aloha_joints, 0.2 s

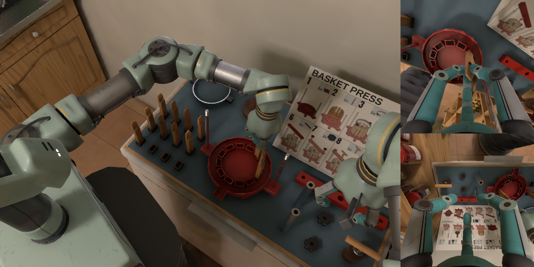R joints 121 46 -97 91 -117 132 102, 488 -286 363, 0 0 -100, 23 97 0, 44, tips 0 -30 146, 26 15 146, -26 15 147. L joints 96 6 -94 71 -118 107 16, 557 -14 172, 0 0 -100, 97 -25 0, 5, tips 0 14 148, 7 -5 147, -8 -4 148. Torso joints 408. Base. Camera 141 -289 990, 31 42 -85, 78 -63 -3
[1.668, 0.107, -1.647, 1.245, -2.057, 1.864, 0.287, 0.03, 0.000, 0.014, 0.148, 0.007, -0.005, 0.147, -0.008, -0.004, 0.148, 2.110, 0.804, -1.693, 1.593, -2.035, 2.303, 1.779, 0.31, 0.000, -0.030, 0.146, 0.026, 0.015, 0.146, -0.026, 0.015, 0.147, 0.408, 0.000, 0.000, 0.000]

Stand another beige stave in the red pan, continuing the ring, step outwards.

[1.668, 0.107, -1.647, 1.243, -2.056, 1.864, 0.285, 0.10, 0.000, 0.019, 0.147, 0.011, -0.007, 0.147, -0.012, -0.006, 0.148, 2.110, 0.804, -1.693, 1.593, -2.035, 2.303, 1.779, 0.31, 0.000, -0.030, 0.146, 0.025, 0.015, 0.146, -0.026, 0.015, 0.146, 0.408, 0.000, 0.000, 0.000]
